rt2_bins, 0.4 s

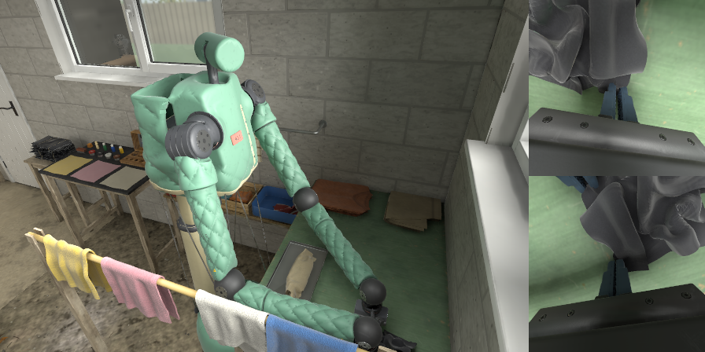R 756 -393 827, 4 19 -98, 99 -14 1, 2. L 759 -267 813, 6 0 -100, -100 5 -6, 6. Base. Camera 729 -1071 1974, -35 77 -53, 92 38 -6

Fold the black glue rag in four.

0 129 128 131 126 128 128 248 128 129 133 128 127 128 245 128 128 128
